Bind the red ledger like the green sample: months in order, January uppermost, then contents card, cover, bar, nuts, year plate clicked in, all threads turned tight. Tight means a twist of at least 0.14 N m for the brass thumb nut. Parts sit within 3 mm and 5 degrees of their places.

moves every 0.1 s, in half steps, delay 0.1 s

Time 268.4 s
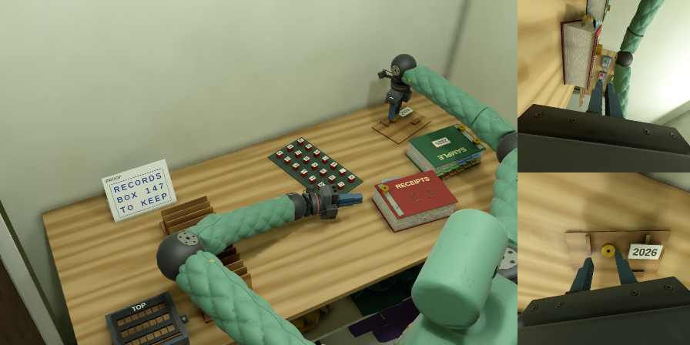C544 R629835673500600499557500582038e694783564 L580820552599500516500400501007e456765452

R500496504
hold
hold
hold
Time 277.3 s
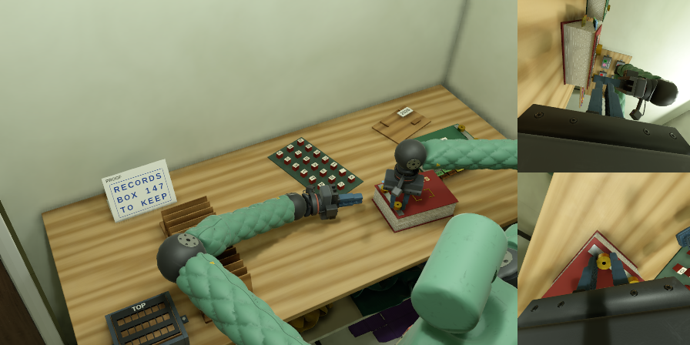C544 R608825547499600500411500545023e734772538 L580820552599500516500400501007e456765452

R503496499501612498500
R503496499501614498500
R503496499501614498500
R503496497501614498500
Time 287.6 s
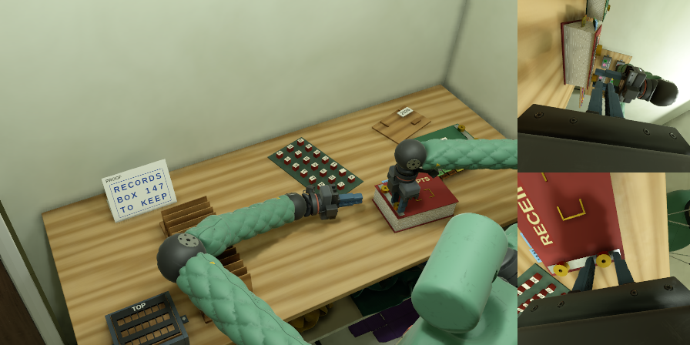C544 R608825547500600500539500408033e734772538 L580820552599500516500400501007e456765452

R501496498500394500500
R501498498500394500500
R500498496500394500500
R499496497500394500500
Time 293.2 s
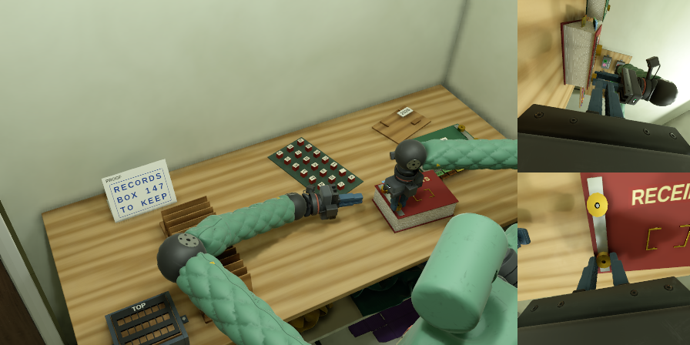C544 R608825547500600500596500528023e734772538 L580820552599500516500400501007e456765452

R501496498500608500500
R501496498500606500500
R501496498500608500500
R501496498500610500500
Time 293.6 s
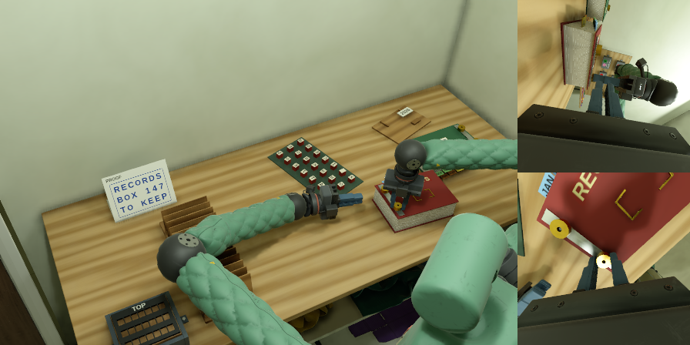C544 R608825547500600500587500451023e734772538 L580820552599500516500400501007e456765452

R501496498500608500500
R501496498500606500500
R501496498500582500500
R501496498500544500500
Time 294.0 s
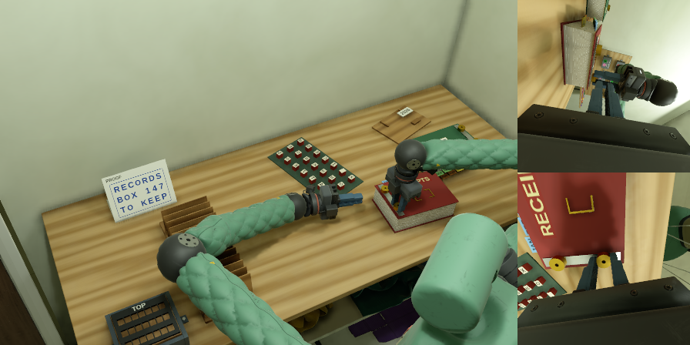C544 R608825547500600500533500406023e734772538 L580820552599500516500400501007e456765452

hold
hold
R501496498500500500510
hold
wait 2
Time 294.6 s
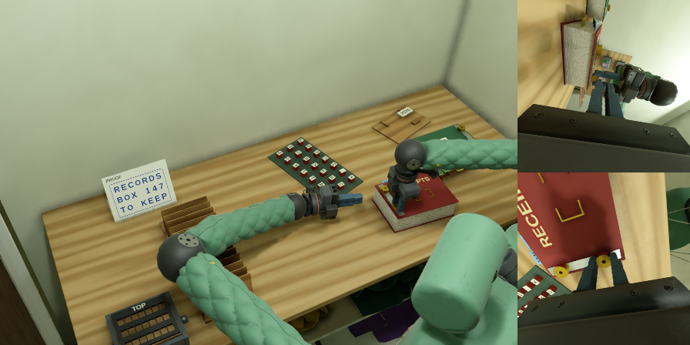C544 R608825547500600500528500404023e734772538 L580820552599500516500400501007e456765452

hold
hold
hold
hold
R500496496500492500500
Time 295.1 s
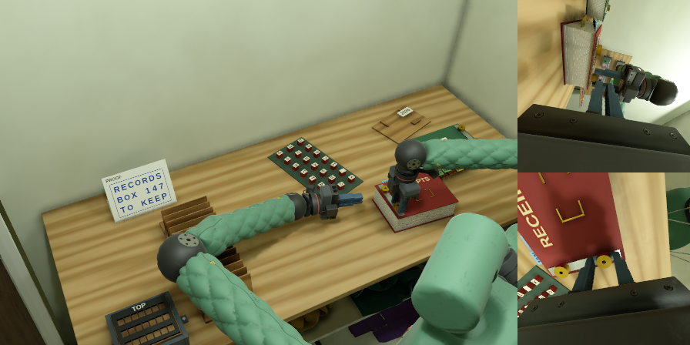C544 R608825547500600500528500404033e734772538 L581820552599500516500400501007e456765452

R500496496502456501500
R499496497502416501500
R499496497500398500500
R499496497500394500500
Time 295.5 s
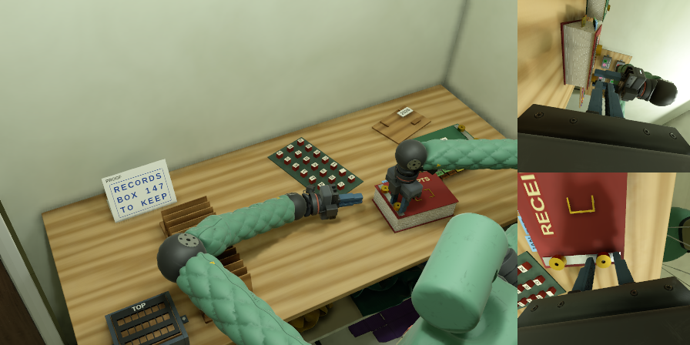C544 R608825547500600500564500423033e734772538 L580819552599500516500400501007e456765452

R501496498500394500500
R501496498500392500500
R502498496500392500500
R500498496502390501500
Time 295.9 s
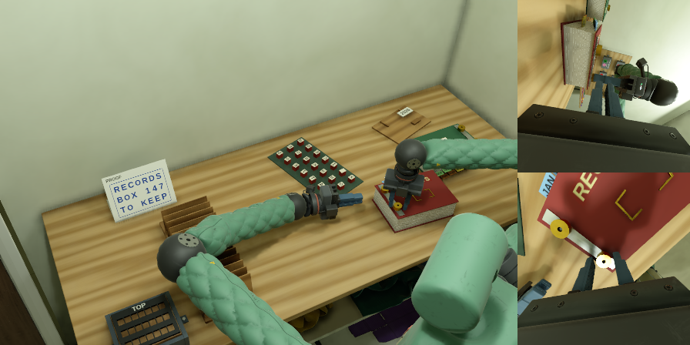C544 R608825547500600499599500490033e734772538 L580820552599500516500400501007e456765452

R499496497502392501500
R501496498500392500500
R501496498500394500500
R501496498500392500500
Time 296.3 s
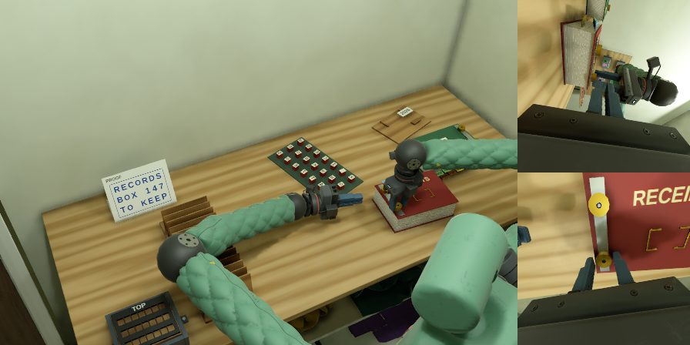C544 R608825547500600500577500564033e734772538 L580820552599500516500400501007e456765452

R499496497502394501500
R499498497502394501500
R500498496500392500500
R502496496500392500500
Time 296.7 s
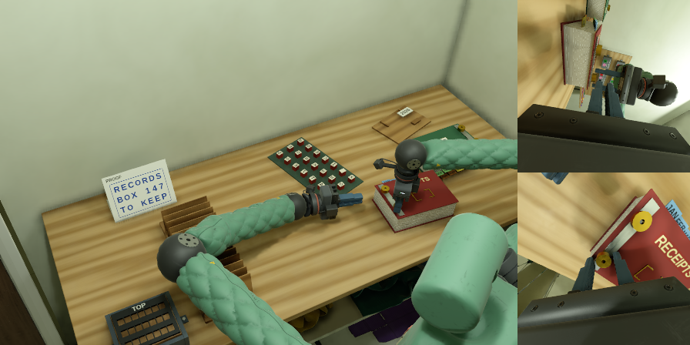C544 R608825547500600500510500600033e734772538 L580820552599500516500400501007e456765452

R501496498500392500500
R501496498500394500500
R499496497500394500500
R499496497500394500500
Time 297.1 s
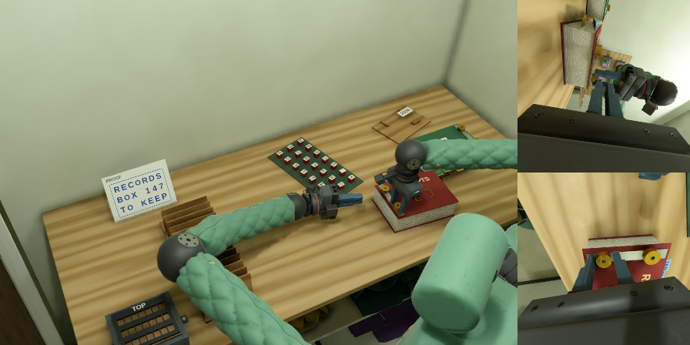C544 R608825547500600500437500577033e734772538 L580820552599500516500400501007e456765452

R499498497500392500500
R501498498500392500500
R502496496502394501500
R502496496502394501500
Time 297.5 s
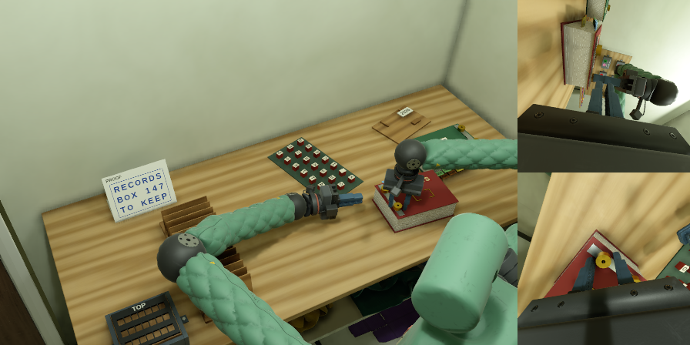C544 R608825547500600500400500510033e734771538 L580820552599500516500400501007e456765452

R499496497500394500500
R499498497500390500500
R501498498500390500500
R501496498501398498500
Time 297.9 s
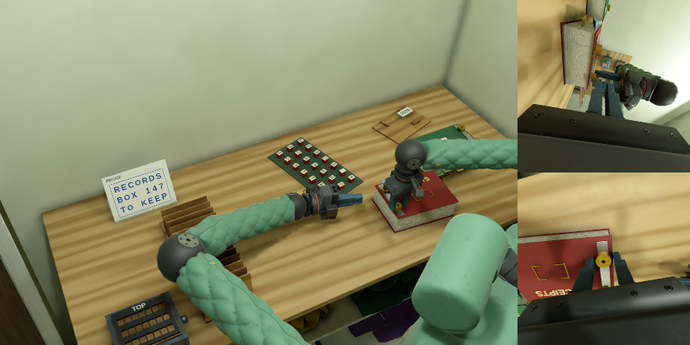C544 R608825547500600500422500437033e734771538 L580820552599500516500400501007e456765452

R499496497500434500500
R499498497500476500500
hold
hold
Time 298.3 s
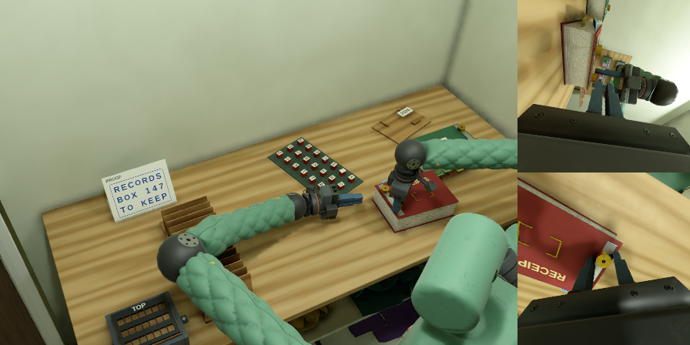C544 R608825547500600500452500412033e734772538 L580820552599500516500400501007e456765452

hold
R502496496500500500467
hold
hold
R499498497
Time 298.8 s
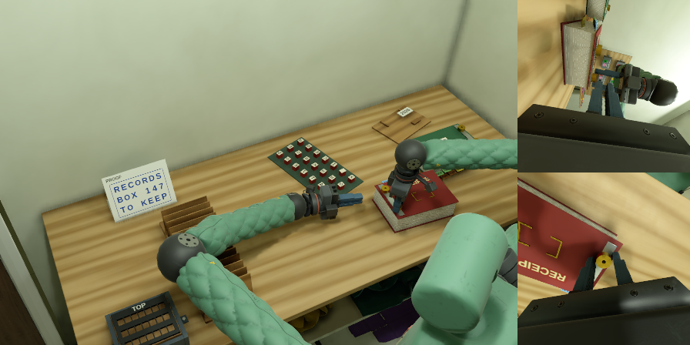C544 R608825547500600500452500412023e734772538 L580819552599500516500400501007e456765452

hold
hold
R499498497502524501500
R499498497502566501500
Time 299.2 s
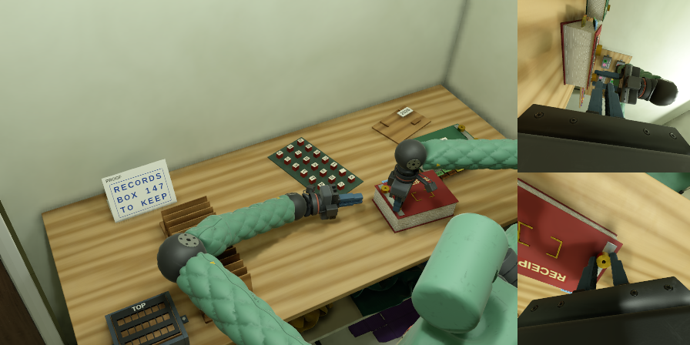C544 R608825547500600500451500413023e734772538 L580819552599500516500400501007e456765452

R499498497500596500500
R499498497500606500500
R501498498500608500500
R501498498500608500500
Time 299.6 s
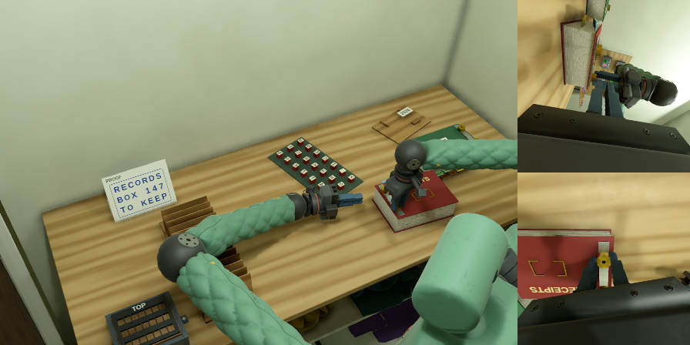C544 R608825547500600500407500464023e734772538 L580820552599500516500400501007e456765452

R501498498500608500500
R501498498500608500500
R501498498500606500500
R501498498500608500500
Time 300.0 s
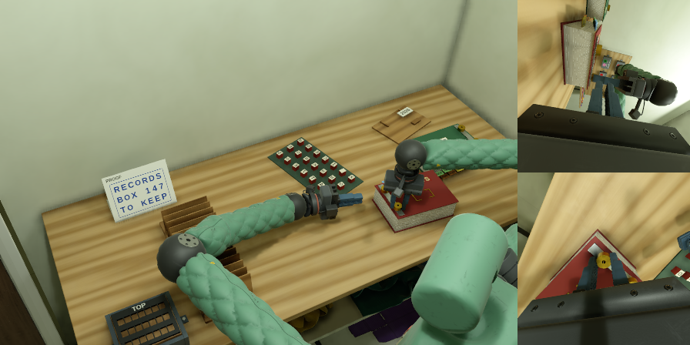C544 R608825547500600500408500540023e734771538 L580820552599500516500400501007e456765452

R501498498500608500500
R501498498500610500500
R501496498500608500500
R501496498500608500500
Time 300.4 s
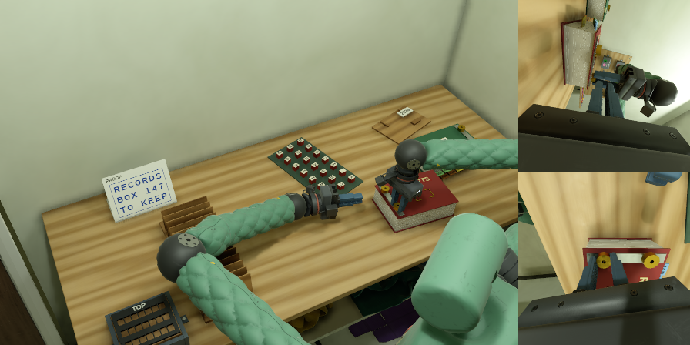C544 R608825547500600500464500593023e734771538 L580820552599500516500400501007e456765452

R501496498500608500500
R502496496500608500500
R502496496500608500500
R502496496500606500500
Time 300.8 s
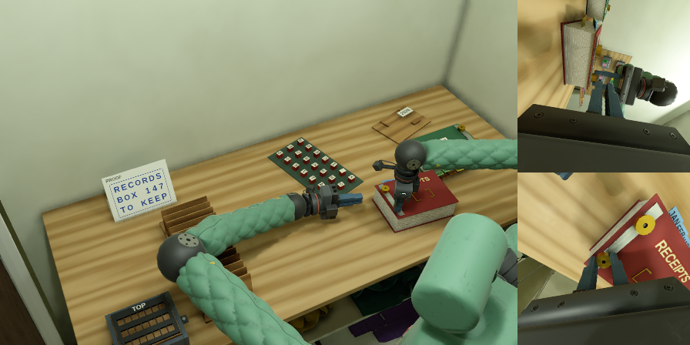C544 R608825547500600500541500591023e734771538 L580820552599500516500400501007e456765452

R502496496500606500500
R502496496500608500500
R502496496500608500500
R502496496500608500500
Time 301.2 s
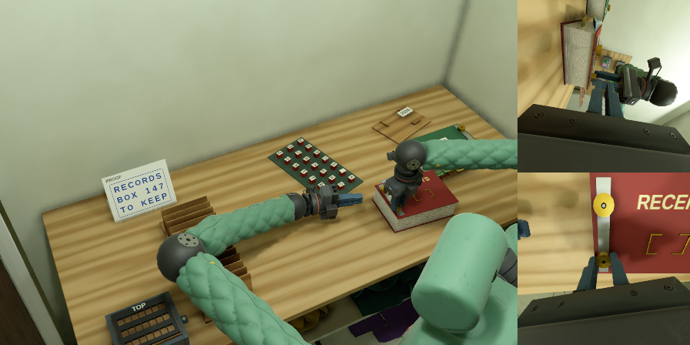C544 R608825547500600500593500537023e734772538 L580820552599500516500400501007e456765452

R500496496500608500500
R500496496500608500500
R500496496500608500500
R500496496500608500500
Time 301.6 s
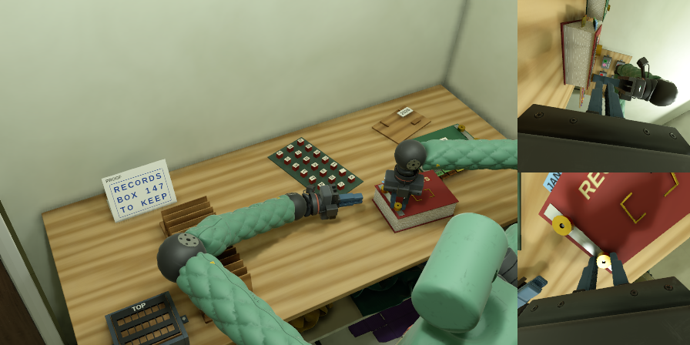C544 R608825547500600500592500460023e734772538 L581820552599500516500400501007e456765452

R500496496500608500500
R500496496500608500500
R499496497500584500500
R499496497500542500500
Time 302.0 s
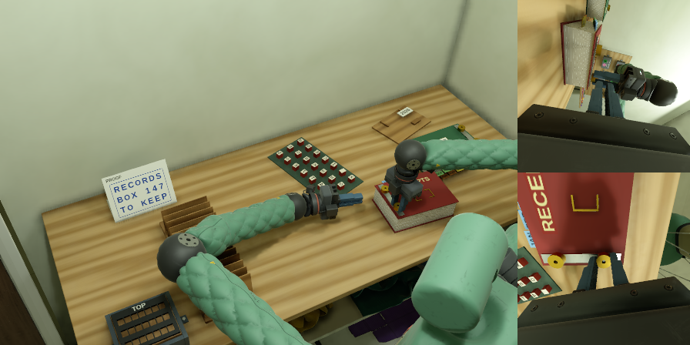C544 R608825547500600500537500407023e734772538 L580820552599500516500400501007e456765452

hold
hold
hold
R499496497502498501510
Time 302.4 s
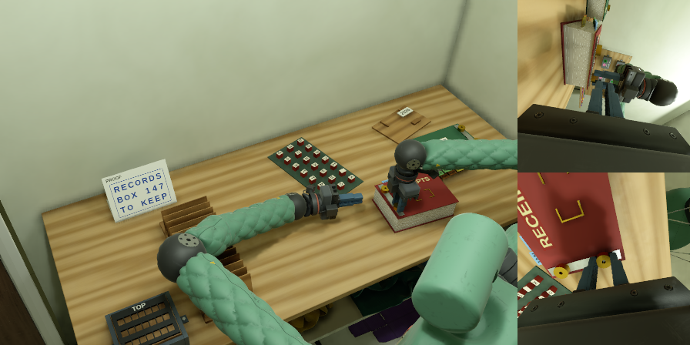C544 R608825547500600500527500404023e734772538 L580820552599500516500400501007e456765452

hold
R499496497500500500500
hold
R501496498500476500500
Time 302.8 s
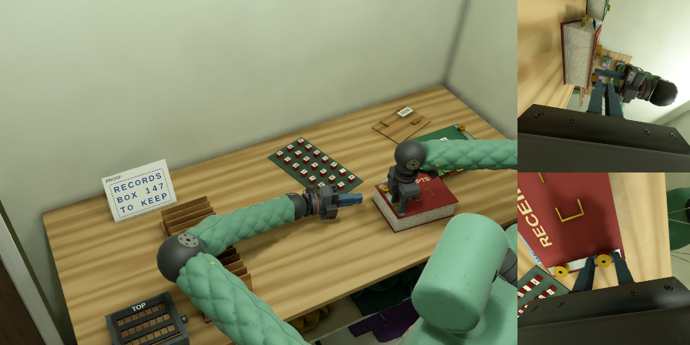C544 R608825547500600500527500404033e733772539 L580820552599500516500400501007e456765452

R502496496500434500500
R502496496500404500500
R499496497500394500500
R499498497500392500500
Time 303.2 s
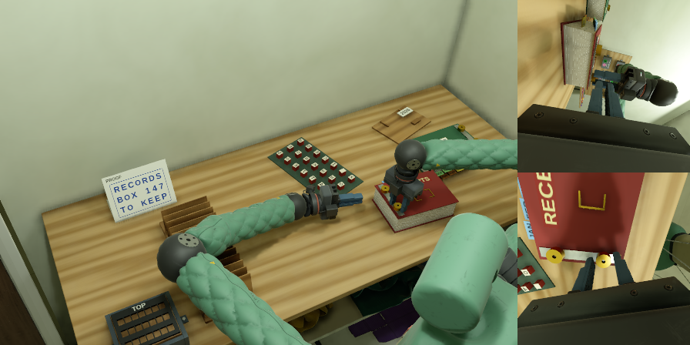C544 R608825547500600500577500436033e733772539 L580819552599500516500400501007e456765452

R501498498500392500500
R501496498500394500500
R501496498502394501500
R500496496499390502500
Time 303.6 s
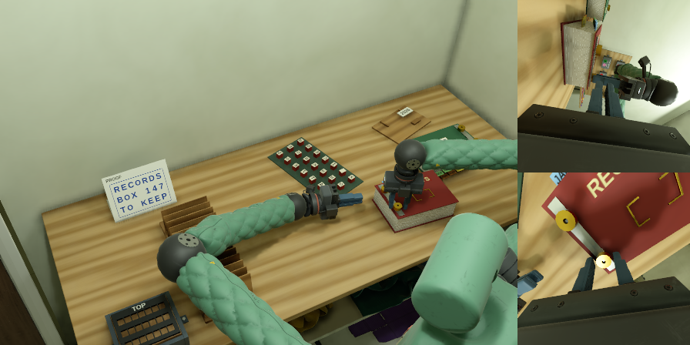C544 R608825547500600500600500509033e734772538 L580820552599500516500400501007e456765452

R500496496500392500500
R499496497500392500500
R501498498500392500500
R501498498500394500500
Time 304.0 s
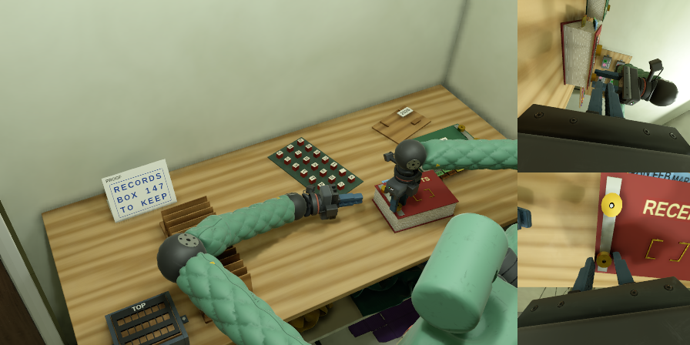C544 R608825547500600500564500577033e734772538 L580820552599500516500400501007e456765452

R501496498502390501500
R501496498500392500500
R502496496500392500500
R500498496500392500500
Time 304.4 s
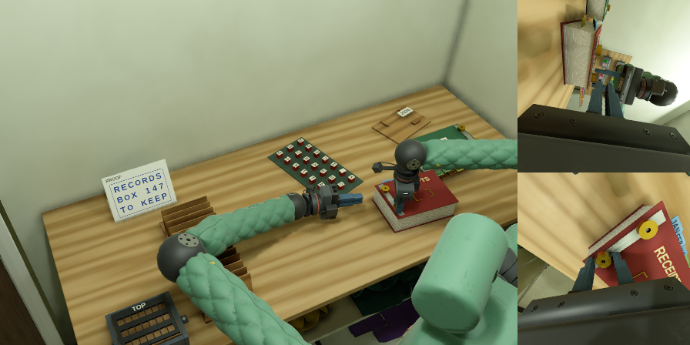C544 R608825547500600500490500600033e734772538 L580820552599500516500400501007e456765452

R499496497500394500500
R499496497500392500500
R501496498500394500500
R501498498500416500500
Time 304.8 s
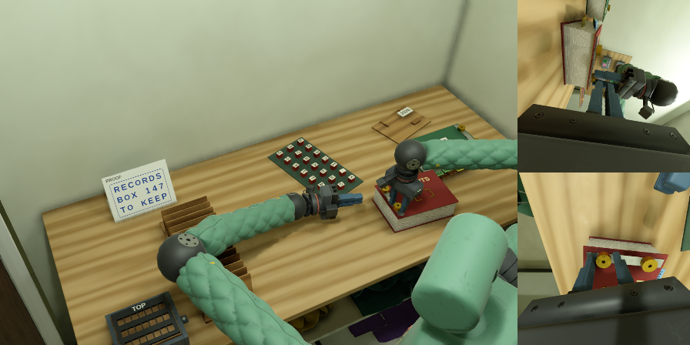C544 R608825547500600500423500564033e734772538 L580820552599500516500400501007e456765452

R501498498500456500500
hold
hold
R500498496
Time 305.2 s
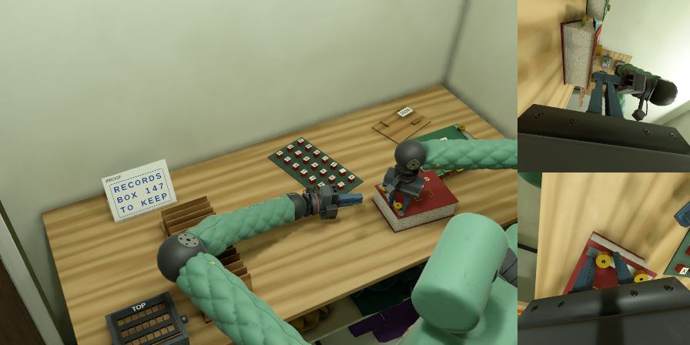C544 R608825547500600500412500548033e734772538 L580820552599500516500400501007e456765452

R500498496500502500467
hold
R501496498
hold
hold
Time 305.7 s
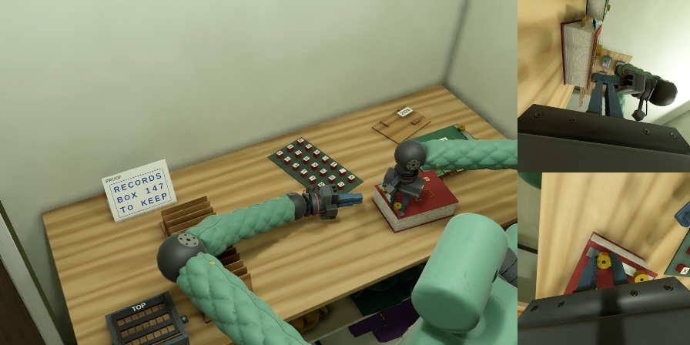C544 R608826547500600500413500549023e734772538 L580820552599500516500400501007e456765452

hold
R501496498502522501500
R501496498500562500500
R501496498500594500500
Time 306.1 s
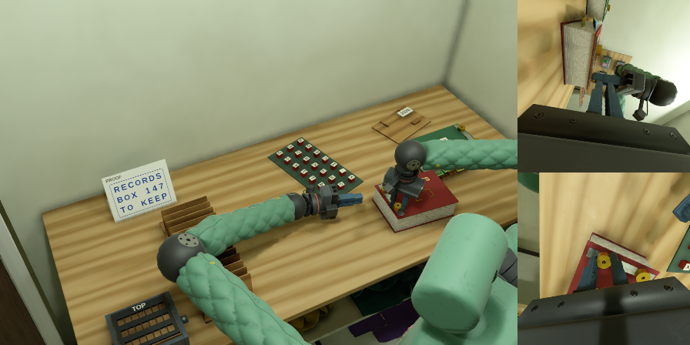C544 R608826547500600500424500565023e734772538 L580819552599500516500400501007e456765452

R501496498502604501500
R501496498500606500500
R501496498500606500500
R501496498500606500500
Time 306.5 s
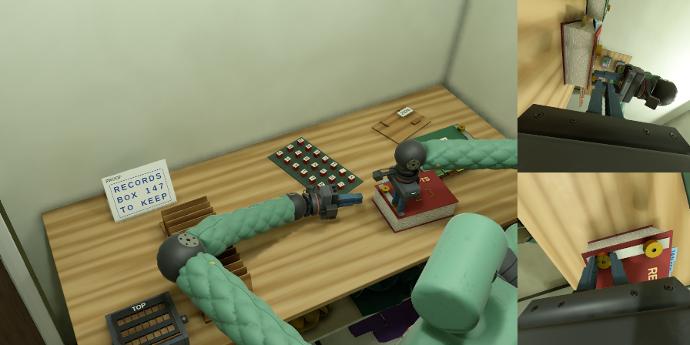C544 R608826547500600500491500600023e734771538 L580820552599500516500400501007e456765452

R501496498500602500500
R502496496501604498500
R502496496500606500500
R502496496500604500500
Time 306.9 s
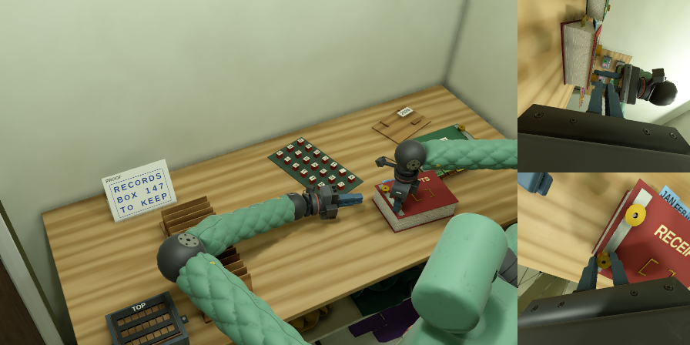C544 R608826547499600500562500579023e734771538 L580820552599500516500400501007e456765452

R502496496500604500500
R502496496500604500500
R500496496500606500500
R499496497500604500500
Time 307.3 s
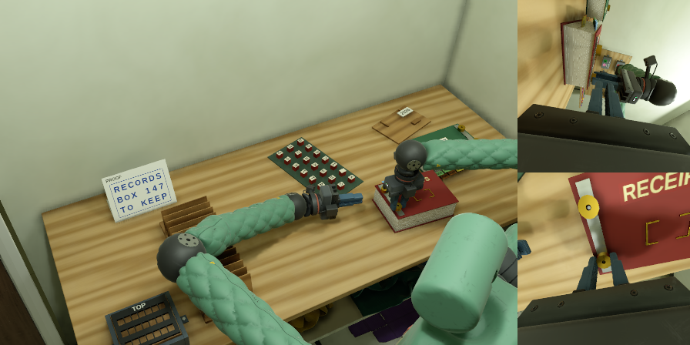C544 R608826547500600500599500515023e734771538 L580820552599500516500400501007e456765452

R499496497500606500500
R499496497500584500500
R499496497500544500500
hold
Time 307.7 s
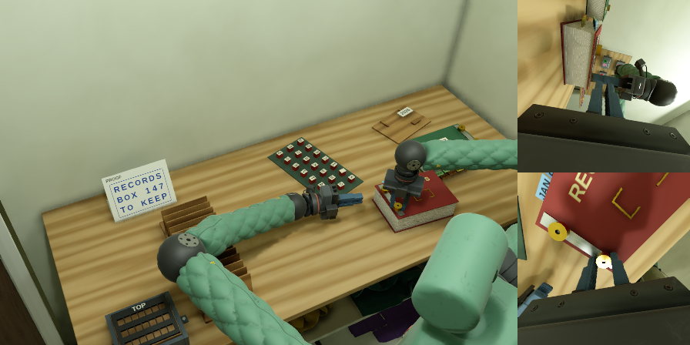C544 R608826547500600500592500461025e734772538 L580819552599500516500400501007e456765452

hold
R499496497500504500510
hold
hold
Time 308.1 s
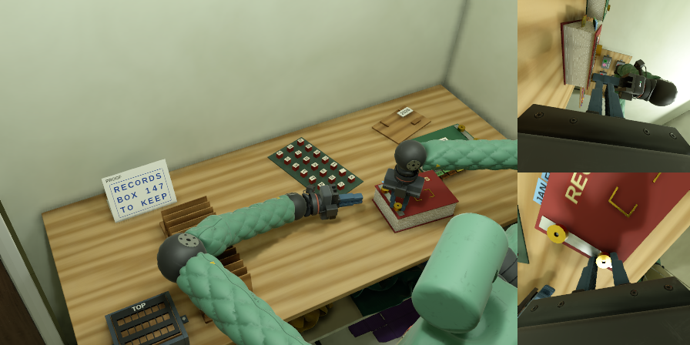C544 R608826547500600500591500460035e733772539 L580820552599500516500400501007e456765452

hold
R501494498500500500509
R504480502
R506468511500502500500
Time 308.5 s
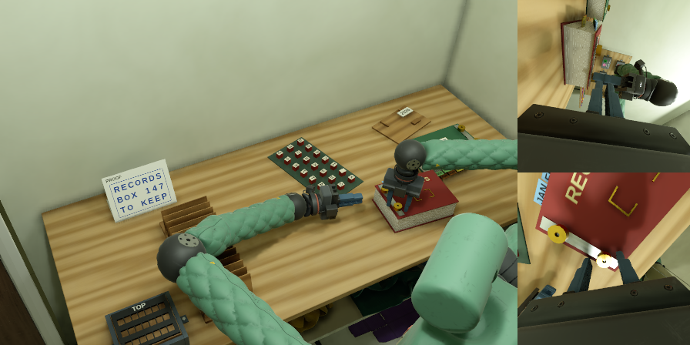C544 R608824548500600500591500459044e734772538 L580820552599500516500400501007e456765452

R510470539500504500500
R517478568500506500500
R524482591500510500500
R526482602500510500500
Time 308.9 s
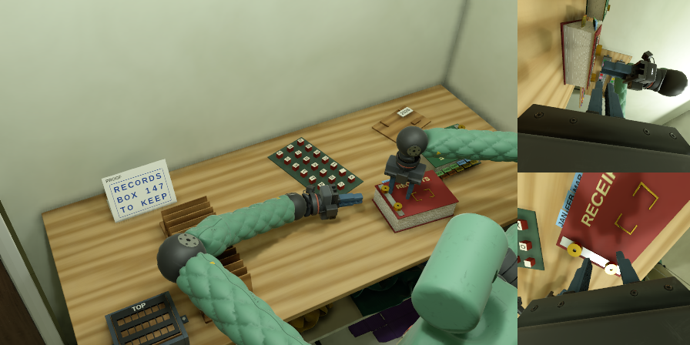C544 R611820561500600499589500455044e735767537 L580820552599500516500400501007e456765452

R527482609502510501500
R527484609502510501500
R528488608503512499500
R529490610503512499500
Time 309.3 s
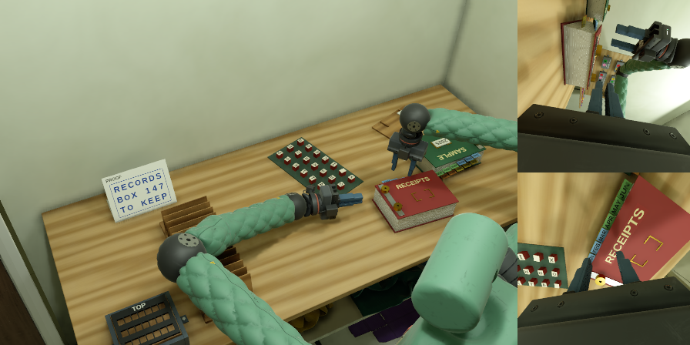C544 R617817585500600500585500448044e734769538 L580820552599500516500400501007e456765452

R528494608502510501500
R529494610502510501500
R526498607501512498500
R526500607501512498500
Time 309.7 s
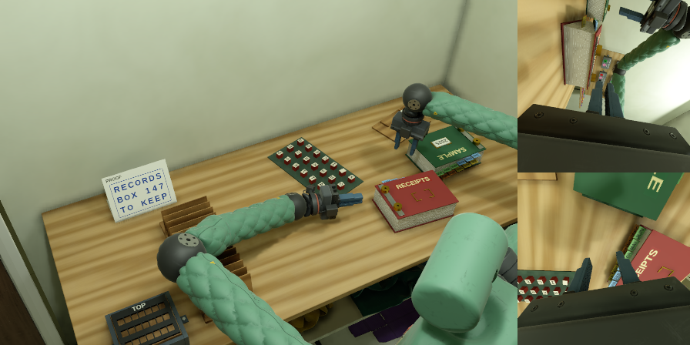C544 R623816608500600499581500441044e730780542 L580819552599500516500400501007e456765452

R527504611503510499500
R527508609503510499500
R524510606503510499500
R526512607503512499500
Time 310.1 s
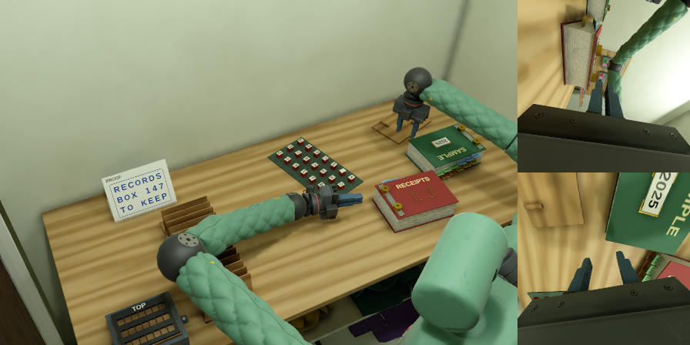C544 R629819632500600499576500435044e720793548 L580820552599500516500400501007e456765452

R526516607503512499500
R526520607503510499500
R523522605503510499500
R524526606503510499500
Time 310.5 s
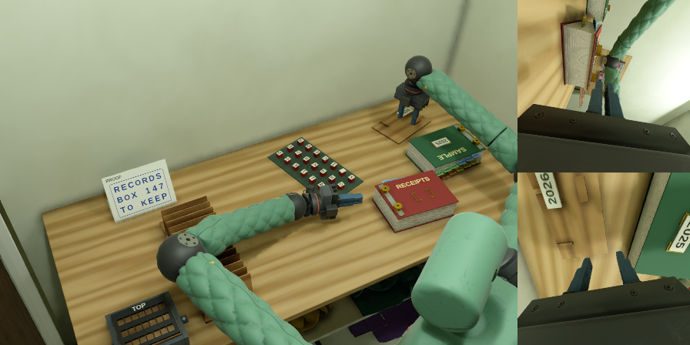C544 R635823655499600499571500429044e706801555 L580820552599500516500400501007e456765452

R523528603503510499500
R523530603503510499500
R520528591503510499500
R516520570503508499500
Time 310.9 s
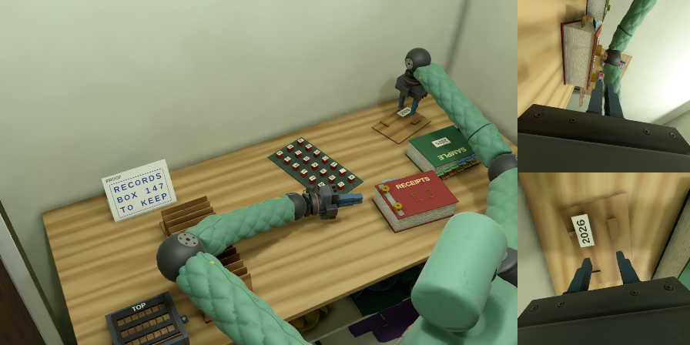C544 R640831677499600499565500424044e689802563 L580820552599500516500400501007e456765452

R510512548
R506504531503502499500
R504500517503502499500
R501498509
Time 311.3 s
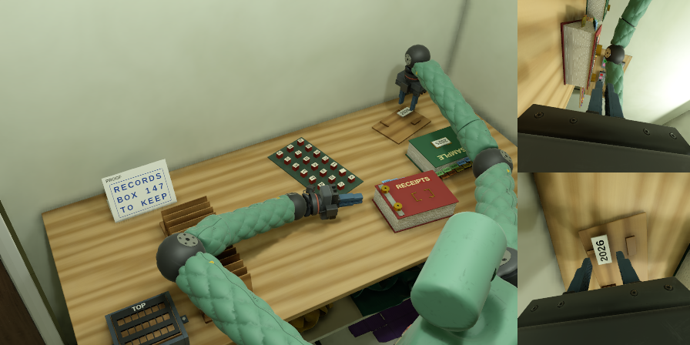C544 R642833685500600499563500423044e682801566 L580819552599500516500400501007e456765452

hold
hold
R502496496
hold
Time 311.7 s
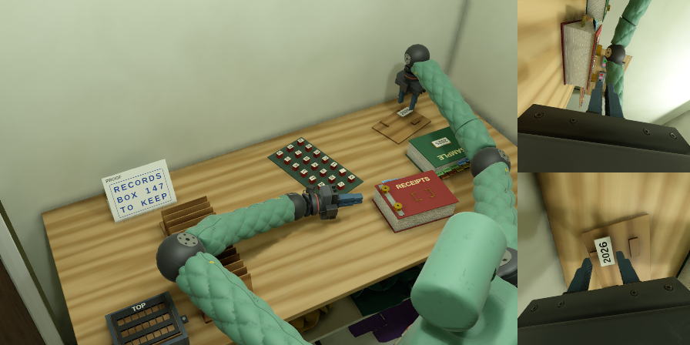C544 R642833686500600500563500423044e681800566 L580820552599500516500400501007e456765452

hold
hold
R502512496500502500500
R502528494
R502532494
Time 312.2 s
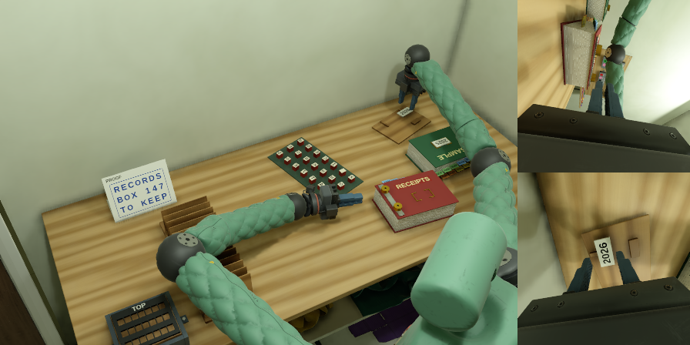C544 R643835686500600500563500422044e681802566 L580819552599500516500400501007e456765452

R502524494
R502512496
R500502496
R500498496
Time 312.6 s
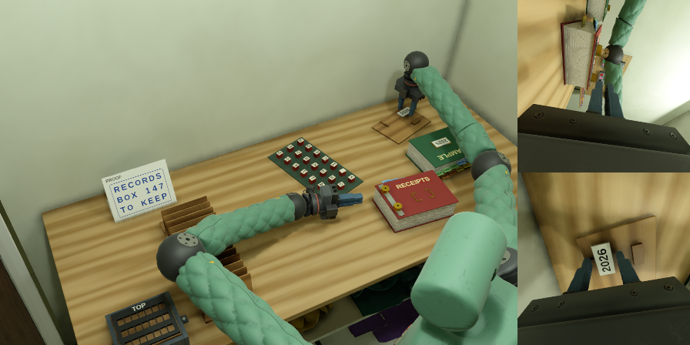C544 R643841686500600500563500422044e682803565 L580820552599500516500400501007e456765452

hold
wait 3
R500496496500500500460
R500496496500500500460
R502496496500500500460
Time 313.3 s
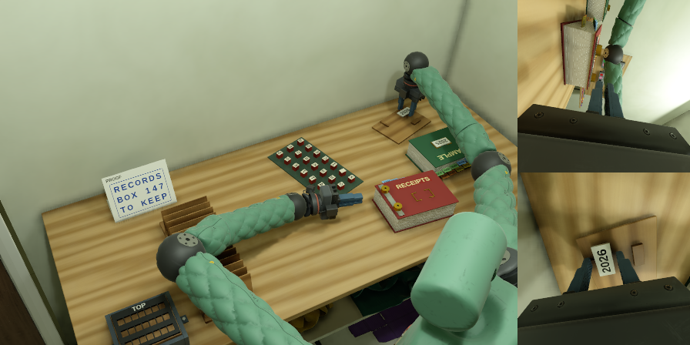C544 R643841685500600500563500422044e682803565 L580820552599500516500400501007e456765452

R502494496500500500460
hold
hold
R500486496
